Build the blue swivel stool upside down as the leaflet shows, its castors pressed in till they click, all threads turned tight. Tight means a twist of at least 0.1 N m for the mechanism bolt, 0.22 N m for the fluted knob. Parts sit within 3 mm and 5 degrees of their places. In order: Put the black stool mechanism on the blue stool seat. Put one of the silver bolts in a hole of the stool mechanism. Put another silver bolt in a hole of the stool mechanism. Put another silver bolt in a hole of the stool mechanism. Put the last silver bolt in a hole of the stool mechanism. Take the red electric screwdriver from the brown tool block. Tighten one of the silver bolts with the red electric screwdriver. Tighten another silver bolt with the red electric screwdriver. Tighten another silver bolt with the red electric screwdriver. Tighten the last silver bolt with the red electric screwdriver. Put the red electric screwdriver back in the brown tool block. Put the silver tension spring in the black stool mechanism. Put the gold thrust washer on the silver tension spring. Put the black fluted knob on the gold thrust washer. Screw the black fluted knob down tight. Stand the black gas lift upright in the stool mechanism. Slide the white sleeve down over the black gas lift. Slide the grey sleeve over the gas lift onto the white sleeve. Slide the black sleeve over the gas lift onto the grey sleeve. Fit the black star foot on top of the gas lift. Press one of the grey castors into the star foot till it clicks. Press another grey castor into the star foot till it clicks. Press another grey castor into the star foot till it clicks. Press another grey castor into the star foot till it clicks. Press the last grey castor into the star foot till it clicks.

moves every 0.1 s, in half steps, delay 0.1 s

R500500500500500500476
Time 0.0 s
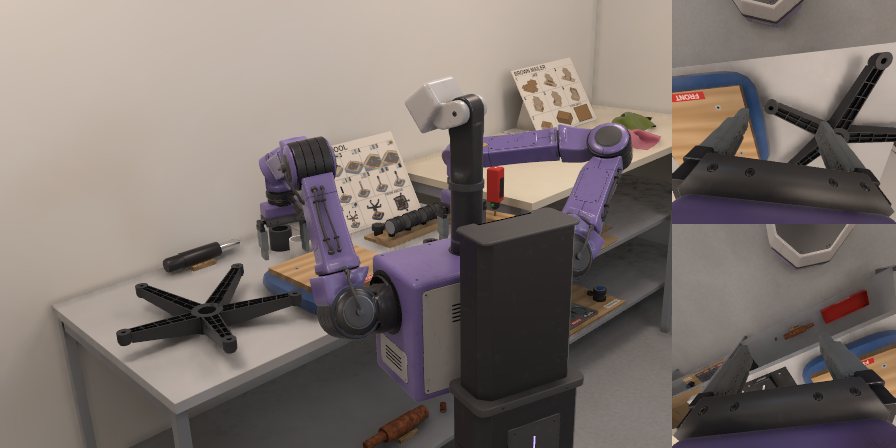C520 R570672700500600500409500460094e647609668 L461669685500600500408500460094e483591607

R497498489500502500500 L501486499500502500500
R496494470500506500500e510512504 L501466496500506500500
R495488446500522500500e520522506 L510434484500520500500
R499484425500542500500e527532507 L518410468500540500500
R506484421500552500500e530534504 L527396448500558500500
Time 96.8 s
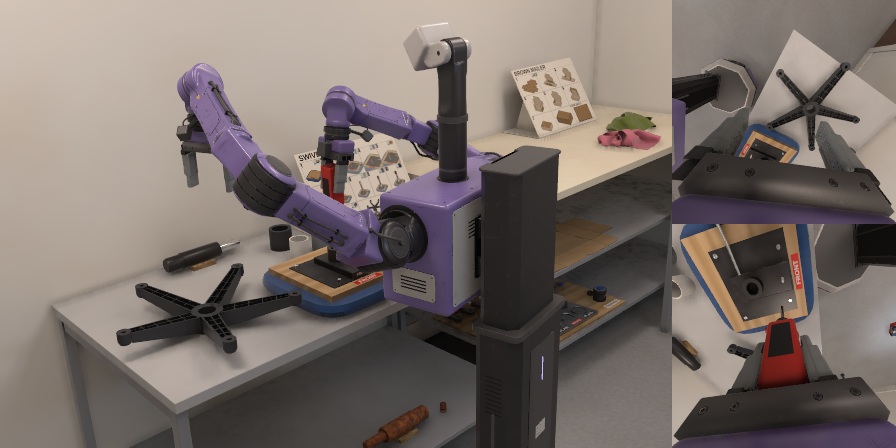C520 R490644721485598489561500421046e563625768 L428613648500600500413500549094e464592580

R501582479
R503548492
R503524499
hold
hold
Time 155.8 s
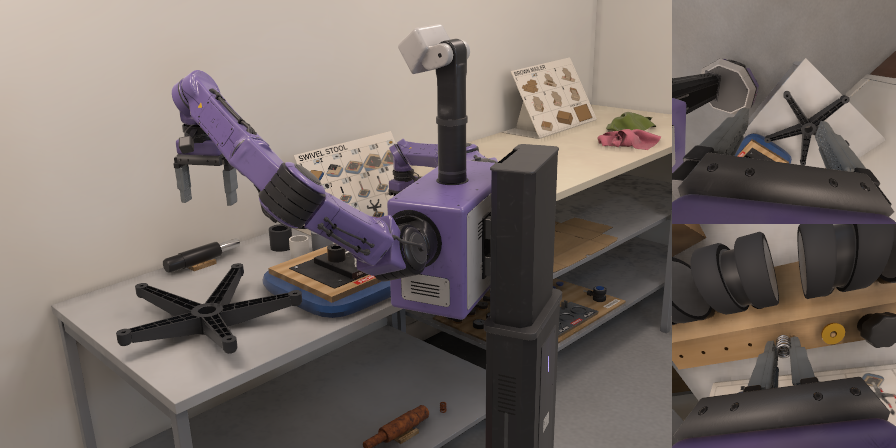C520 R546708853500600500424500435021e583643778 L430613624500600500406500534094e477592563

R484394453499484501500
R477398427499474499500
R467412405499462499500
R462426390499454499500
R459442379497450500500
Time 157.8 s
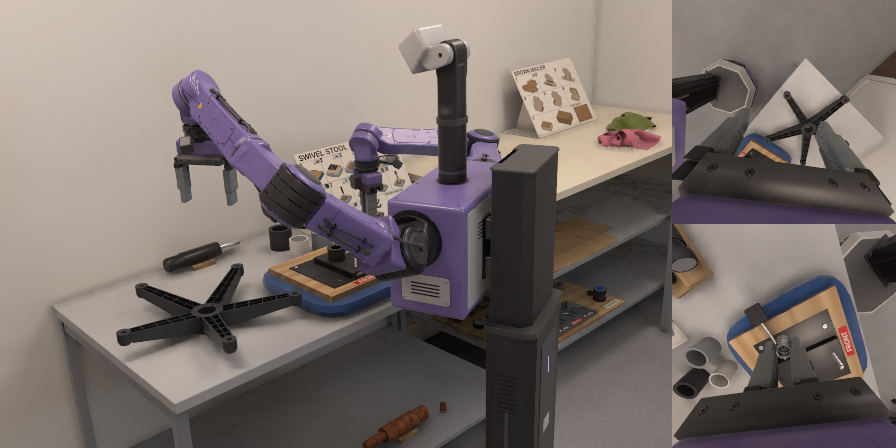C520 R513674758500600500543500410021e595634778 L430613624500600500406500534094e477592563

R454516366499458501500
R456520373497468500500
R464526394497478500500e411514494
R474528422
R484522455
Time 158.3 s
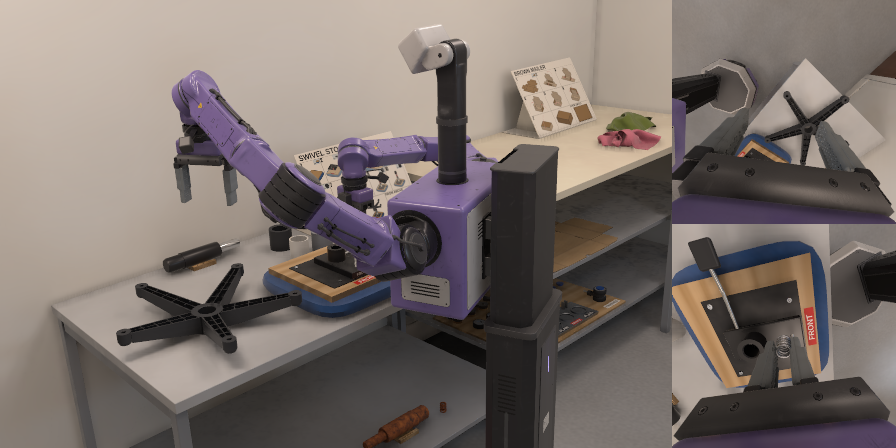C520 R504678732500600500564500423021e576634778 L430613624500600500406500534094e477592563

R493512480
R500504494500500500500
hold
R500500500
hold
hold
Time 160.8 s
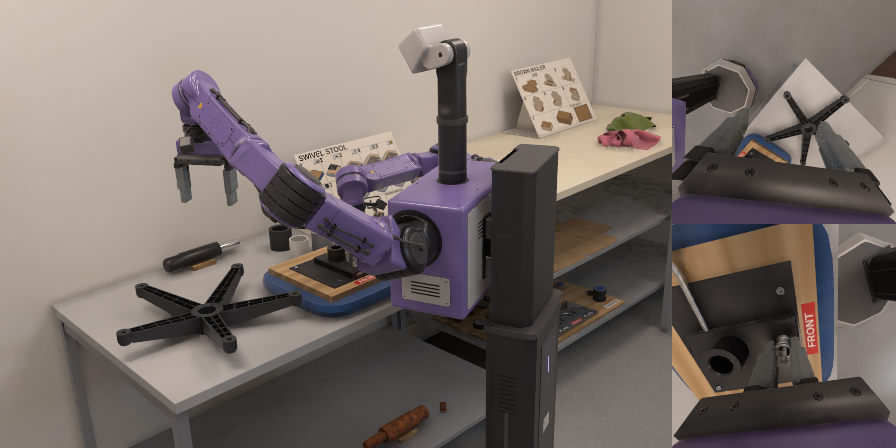C520 R503694728500600500565500424021e571641778 L430613624500600500406500534094e477592563

hold
hold
hold
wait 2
R500480500
R501458501
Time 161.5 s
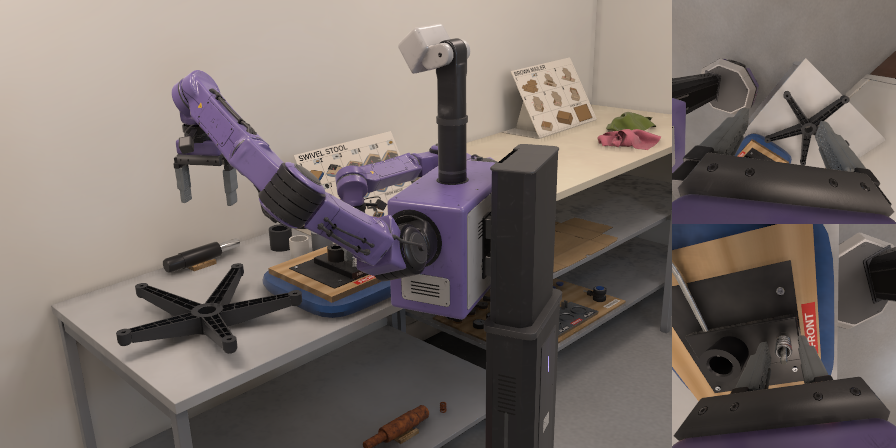C520 R503694728500600500565500424040e571641778 L430613624500600500406500534094e477592563

R502440507
R504434517500498500500
R512442546500496500500
R521454578500492500500
R529468605500484500500
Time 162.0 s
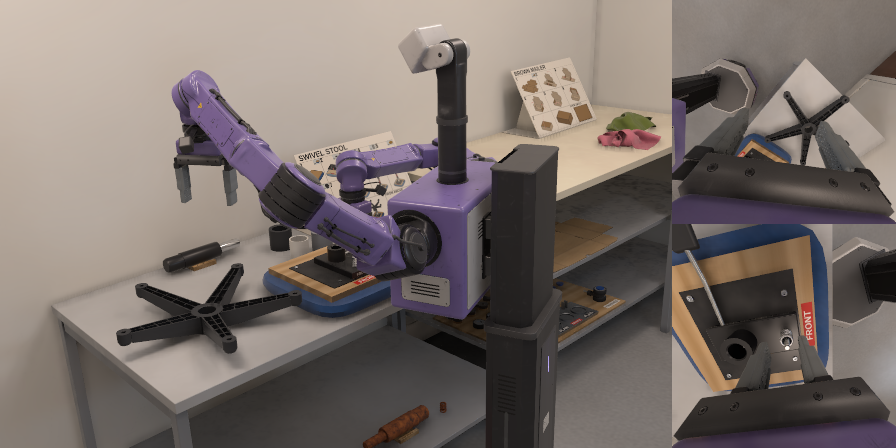C520 R503683731500600500566500425040e573636778 L430613624500600500406500534094e477592563

R534478620500476500500
R534484626501470499500
R534488629501466499500
R534492629501464499500
R535496631500464500500
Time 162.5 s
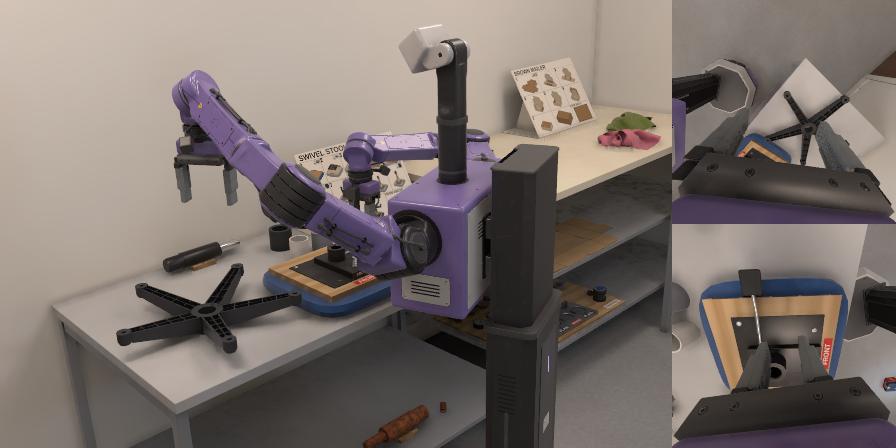C520 R510678755500600499578500437040e590633778 L430613624500600500406500534094e477592563

R536500630501464501500
R536504630503464500500
R534506629503462500500
R534510629501462499500
R534514629501462499500
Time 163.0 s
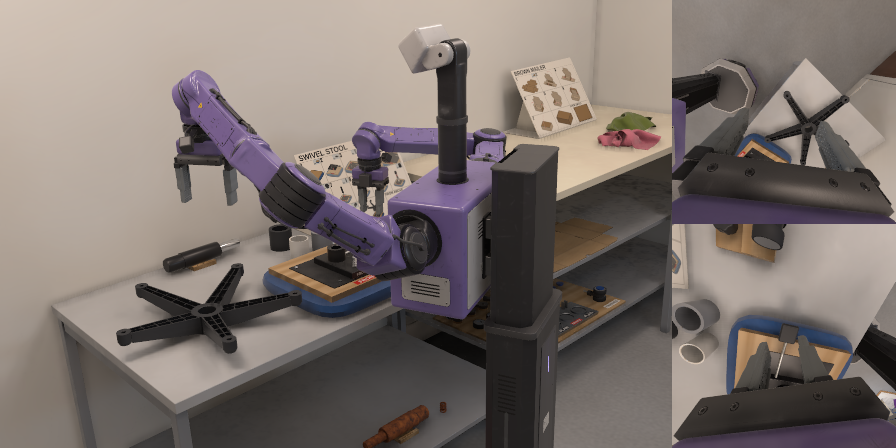C520 R517678780499600499590500457040e601633777 L430613624500600500406500534094e477592563

R534518629503464500500
R534524629503464500500e497508503
R533528627503464500500e486508503
R531536626501464499500e476508505
R531544623503462500500
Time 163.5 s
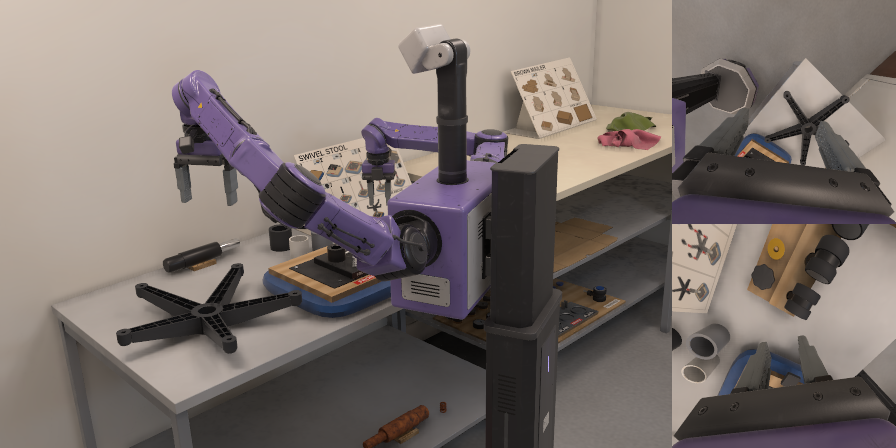C520 R525682810500600499599500486040e601634776 L430613624500600500406500534094e477592563

R530556619501464501500
R528568609501464501500
R523582597503470500500
R519594577503476500500
R512590552503486500500
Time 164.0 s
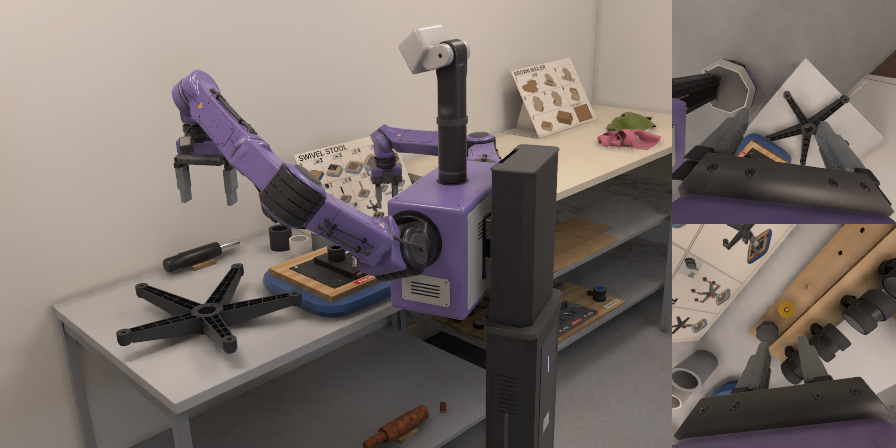C520 R531694835500600499599500512040e593636778 L430613624500600500406500534094e477593563

R506574529503492500500
R501546511
R497524503
hold
hold
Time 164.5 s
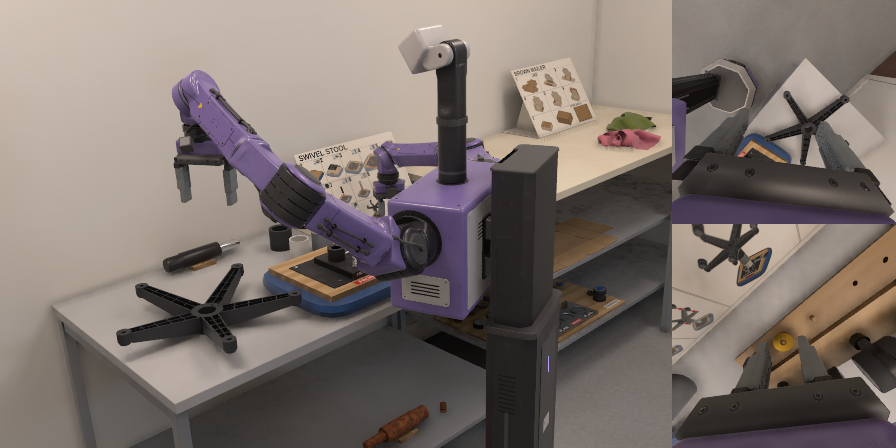C520 R533708842500600500598500518040e587640779 L430613624500600500406500534094e477593563

hold
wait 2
R500506497500498500500
R498512496499496499500
R500518497
R499522499
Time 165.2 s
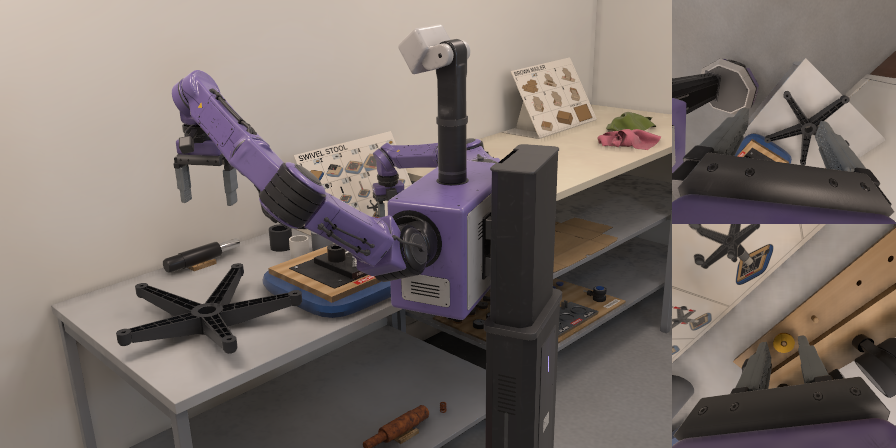C520 R533709841500600500598500519040e587640779 L430613624500600500406500534094e477593563

R499524499
R499524499
R500516500
R501510501
hold
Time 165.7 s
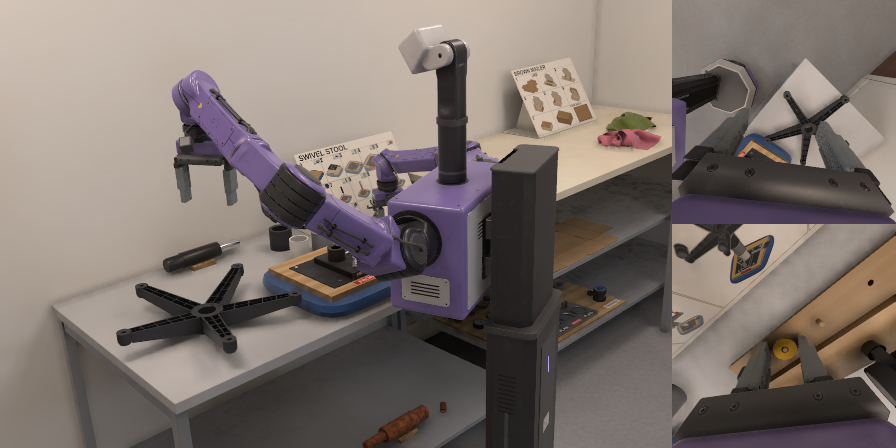C520 R532714841500600500598500520040e585642779 L430613624500600500406500534094e477593563

hold
R501504499500500500500
R501504499500500500488
hold
hold
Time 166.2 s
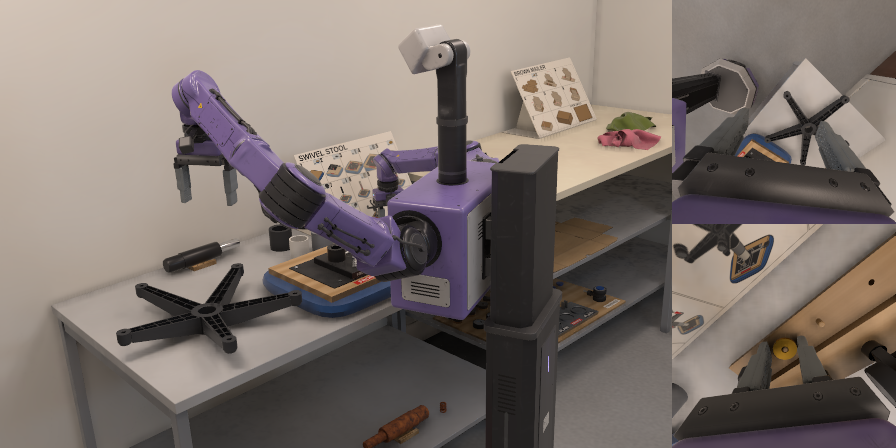C520 R533714841500600500598500520031e586642779 L430613624500600500406500534094e477593563

hold
hold
R500504500500500500496
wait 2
R500484500
R500462497
R497426486
R491402468
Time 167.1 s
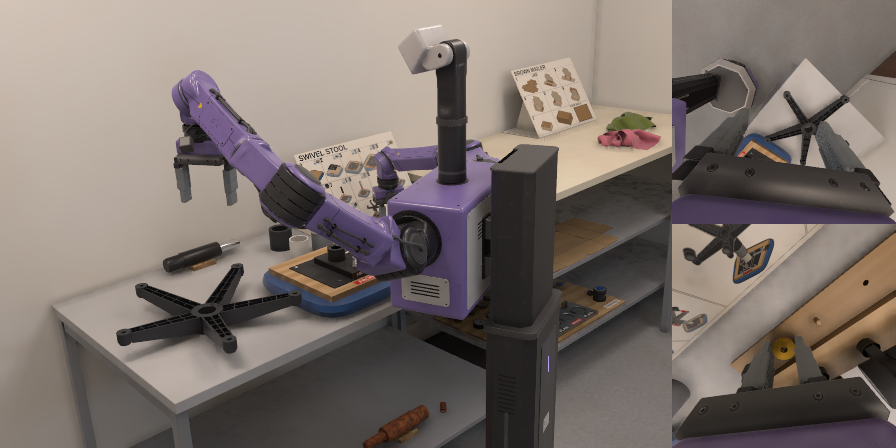C520 R532711841500600500598500520031e586641779 L430613624500600500406500534094e477593563

R486394441
R479402419
R474418401
R471432390
R469446383
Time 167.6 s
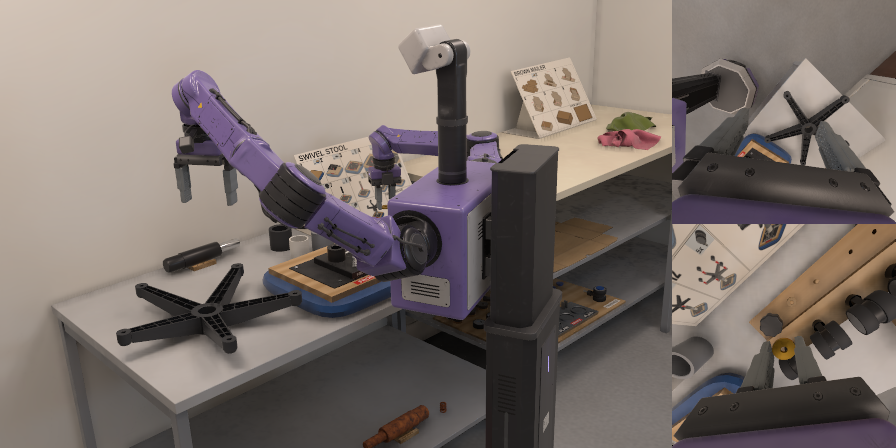C520 R529691827499600501598500520031e596635778 L430613624500600500406500534094e477592563

R469454377
R467464373
R467470373499502499500
R466476371
R465480369e493502505
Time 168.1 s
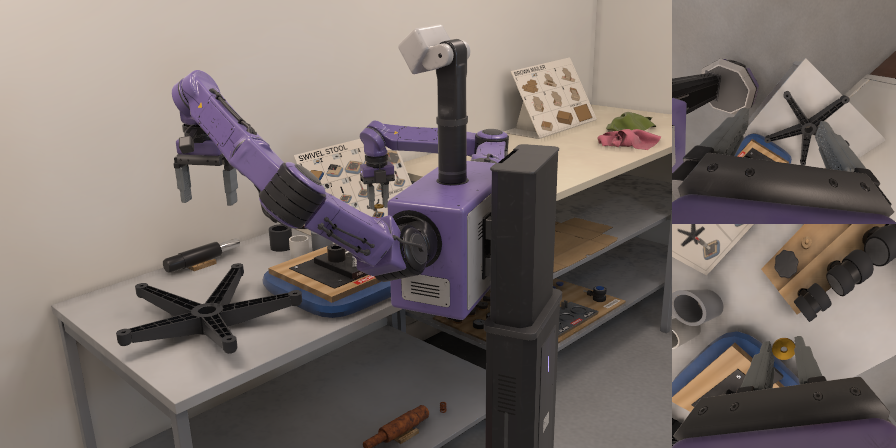C520 R522682801500600501598500519031e602634776 L430613624500600500406500534094e477592563

R465484369e487506505
R467488367497500500500e476502505
R465492369
R465494369
R465500369
